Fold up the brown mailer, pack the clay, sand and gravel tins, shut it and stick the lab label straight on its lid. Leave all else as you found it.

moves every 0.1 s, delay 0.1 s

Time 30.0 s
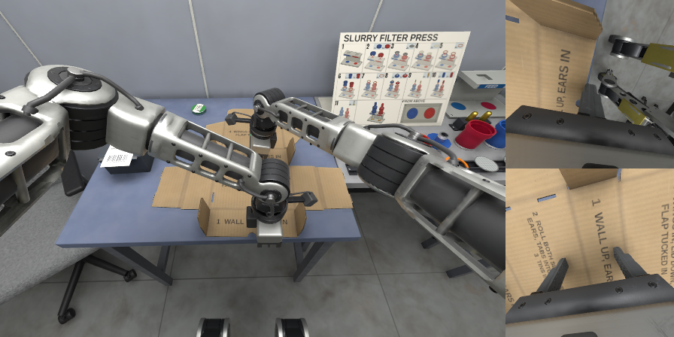C552 R500629358482598500499500600084e554562302 L509630297500599489501489401000e445542308 E500552

L500477509
R501507498 L500473513
L500473517e495481502
R501508498500500499500 L499476522e496481502
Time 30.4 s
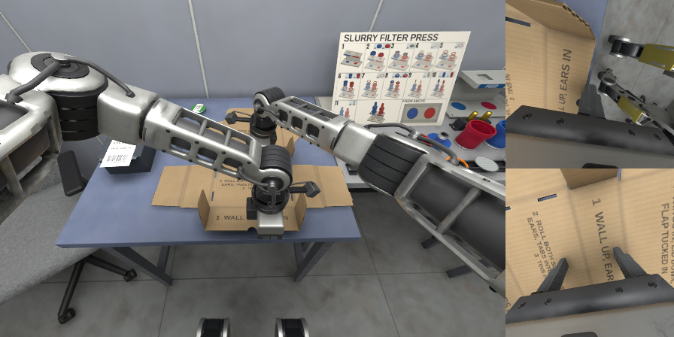C552 R500628358482598500499499600084e554562302 L509621300500599488501488401000e443536309 E500552

L499481520503500500500
L499488500509500501500
L499496483516499500540
L500507491519500500540
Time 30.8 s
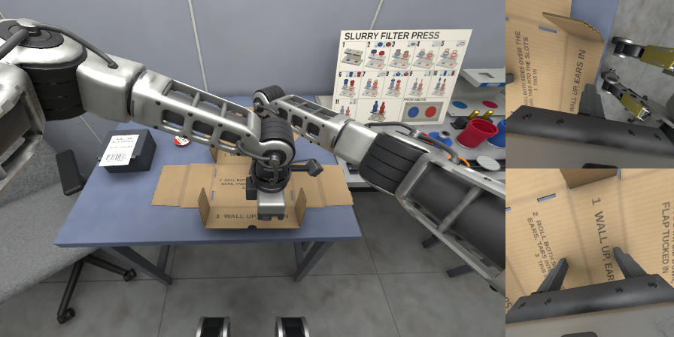C552 R500628358482598500499500600084e554562302 L509613302500600497501497400000e444529309 E500552

L500518512519500500540
L500528516518500500516
L500530511517500500500
L500517511511500500500
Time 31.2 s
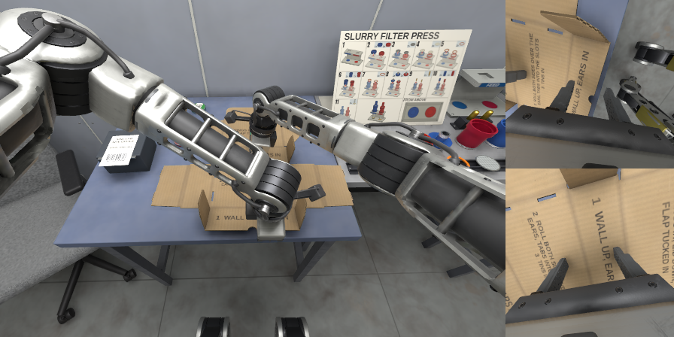C552 R500628358482598500499500600084e554562302 L509622305499597525501525403055e451532309 E500552

L500501516504500499500
L499488518500500493500
L499480517500500487500
L498478521501500484500
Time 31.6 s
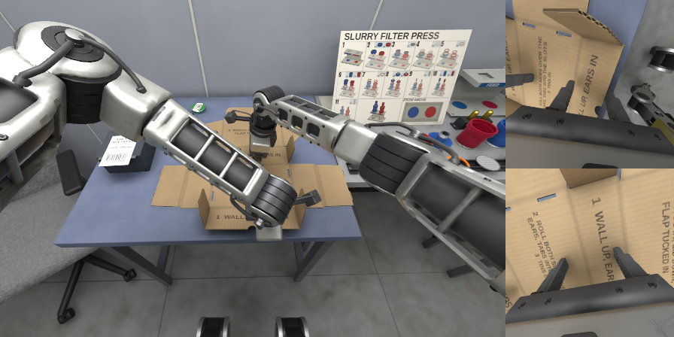C552 R500628358482598500499500600084e554562302 L509621310506595530503530405055e444530309 E500552

L499482521498500484479
L499490517490502487500
L499496512483505490460e477493497
L500500507481505494465e488495498
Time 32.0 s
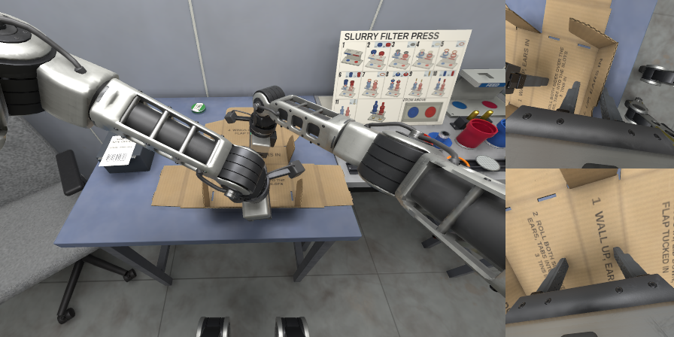C552 R500628358482598500499500600084e554561302 L508616317526594521507520402019e430528307 E500552

Re500504497 L500502502483505497500e497501499
L499506499489503498500
L498509497
hold
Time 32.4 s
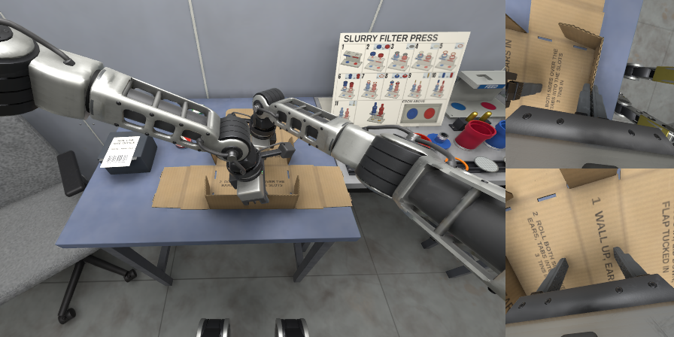C552 R500629358482598500499500600085e553563302 L508616318530595502502502400002e430528307 E500552

L498510496
hold
hold
R502498499
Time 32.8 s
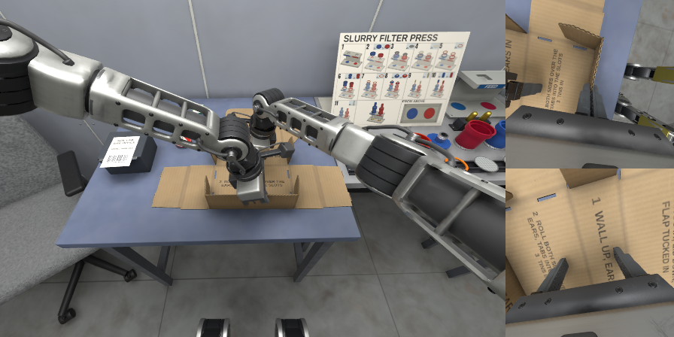C552 R500629358482598500499500600084e553563302 L508616318530595503502502400002e430528307 E500552

R504490500500499500510
R515487505501499500500
R527490510500500499500
R534493512500500498500
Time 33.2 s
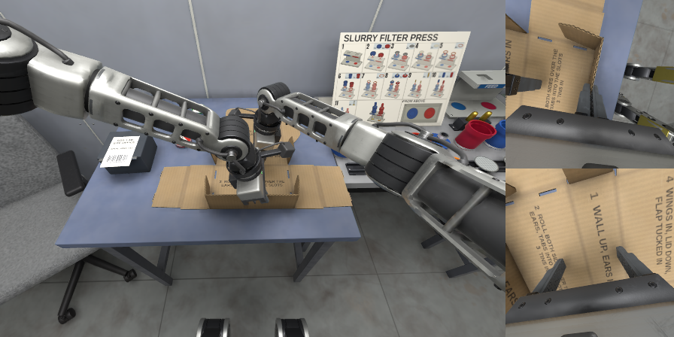C552 R506625359483599500499500600094e559562303 L508616318530595503502502400002e430528307 E500552

R535494512500500498500
R535494511
R532495511500500499500
R520497508
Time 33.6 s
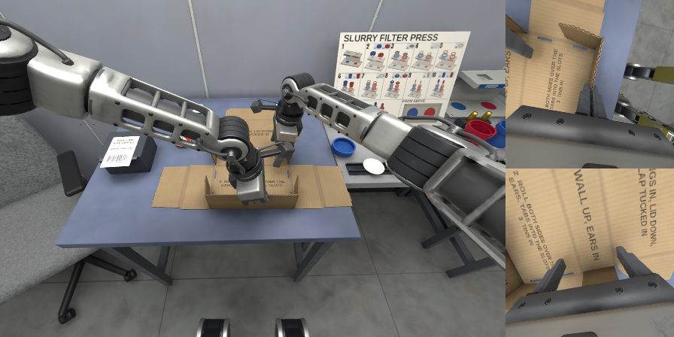C552 R521622364485599500499499600094e567559303 L508616318530595503502502400002e429528307 E500552

R507499503500500499500
hold
hold
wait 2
R499501501
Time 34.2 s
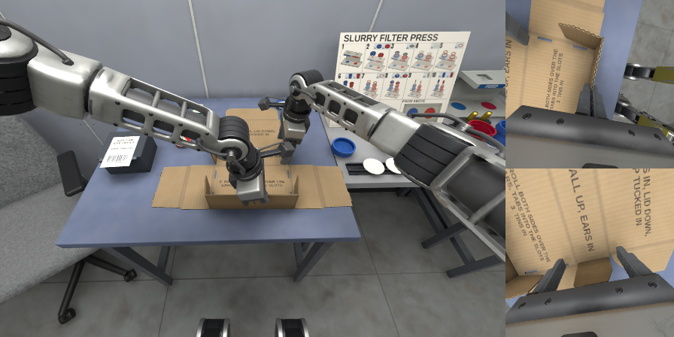C552 R523622365486599501499499600094e567559303 L508616318530595503502502400002e430528307 E500552

R499502501
hold
R500501501
hold
hold
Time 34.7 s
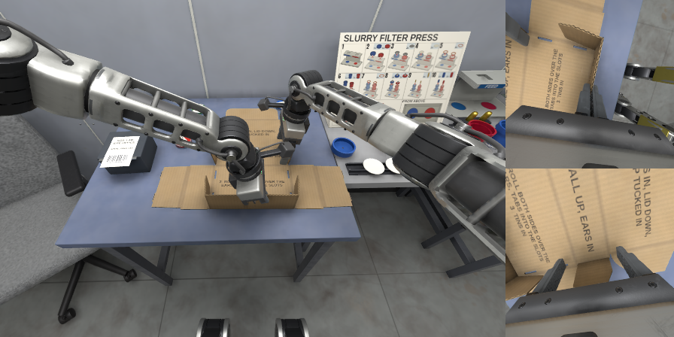C552 R523622365486599500499499600094e567559303 L508616318530595503502502400002e430528307 E500552

R512503499499500500500
R522505496
R518505489
R506501483
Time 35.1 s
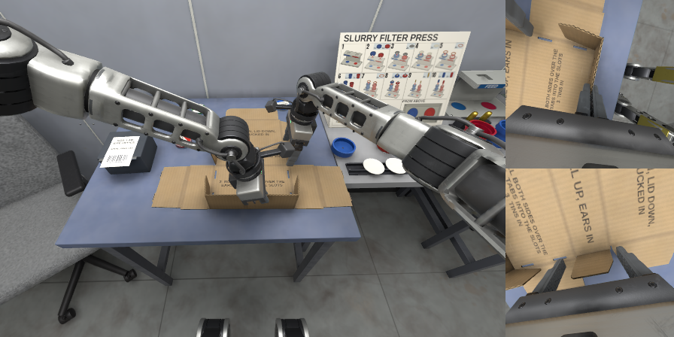C552 R529623363486599500499500600094e573560301 L508616318530595503502502400002e429528307 E500552

R500493483499500499500
R499486483
R499484479
R500485473
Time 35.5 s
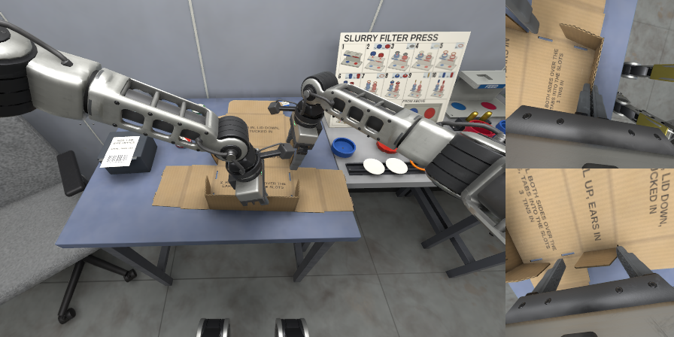C552 R529618357486599501499499600095e579560300 L508616317531595500499501400002e429529307 E500552

R499489467e520505489
R499493464496500500486e518507488
R500499466495499500500
R501505470493499500500
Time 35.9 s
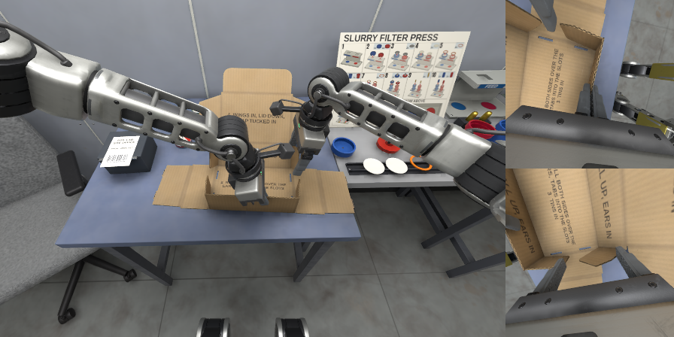C552 R529611344486599502498497600082e590561295 L508616317531595500498500400002e429529307 E500552

R501510473
R501513477494500499500
R501512485
hold
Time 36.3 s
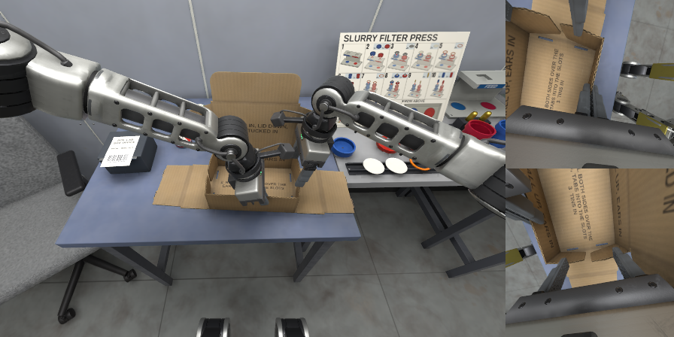C552 R529612336486599499498500600081e593562292 L508616317531595500498500400002e429529308 E500552

hold
hold
L498505504
L498501505499496500523
L499499505
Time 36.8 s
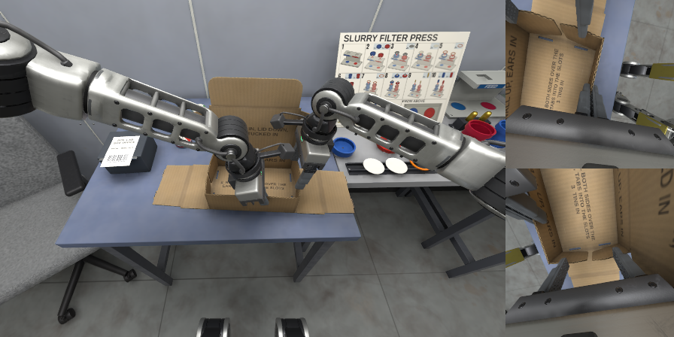C552 R529611335486599499498501600081e593562292 L508616317531595500498500400008e429529307 E500552

R501509499496501500493 L500494501
R501511500 L494482499
R501513500 L486471498500501500500
R501514501 L472473501501511502500
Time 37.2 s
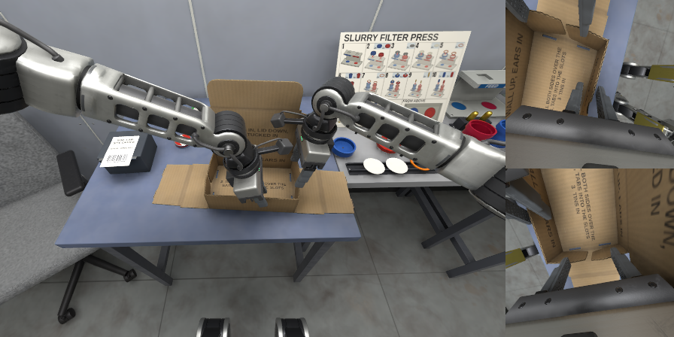C552 R529612335485599498498502600074e593562292 L506611317531595500501500400025e424524306 E500552

R502516501 L460483505502521505500
L454489508503526506500e471489487
R502516500497500499500 L454491511502527505475e474492487
L454495515502527505500e478496488
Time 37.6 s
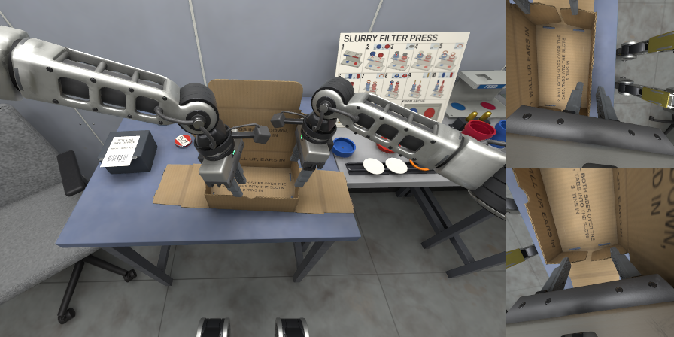C552 R529612336486599499498501600074e593562292 L489603319524597496471503404025e412520300 E500552

L455500518502527506500
L456503521503528506500
L457505524503528506500
L457506524503527506500
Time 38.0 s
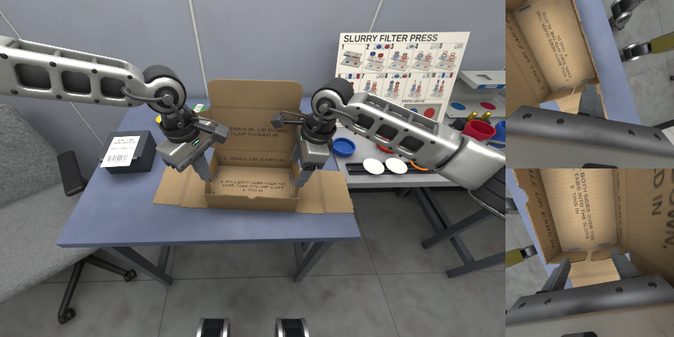C552 R529612336486599499498501600074e593562292 L469602326513599492435503424000e404520296 E500552

L457506523503527506500
L457509522503527506500
L457513521502527506500
L459520517502527506500e495506497
